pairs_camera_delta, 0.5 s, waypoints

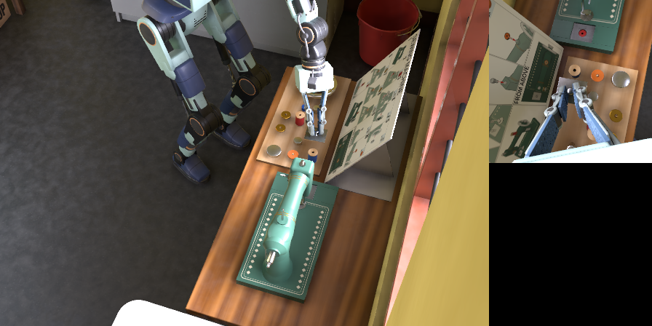R 203 -102 1890, 9 88 47, -99 14 -8, 13. Base. Camera 1547, -2 -60 -80

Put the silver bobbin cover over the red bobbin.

position x=-32 y=+114 z=-82 rotation rx=-1.8 ry=+2.9 rz=+1.9 grip=-6
